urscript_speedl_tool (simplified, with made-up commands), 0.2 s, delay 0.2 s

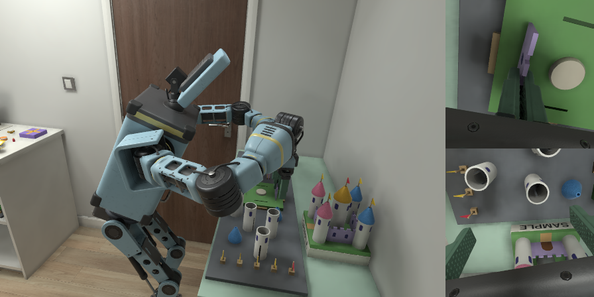R 208 459 776, -1 100 1, 0 -1 100, 110. L 277 634 1064, 1 100 0, -99 1 16, 3. Base. Camera 1570, 2 40 92, 100 -5 0

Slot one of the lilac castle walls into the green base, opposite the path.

right: speedl(in_tool([0.000, 0.000, 0.000, 0.00, 0.00, 0.00]), a=5)
right: rq_move(0)
left: speedl(in_tool([0.000, 0.000, 0.003, 0.00, 0.00, 0.00]), a=5)
left: rq_move(255)
set_base([0.000, 0.000, 0.00])
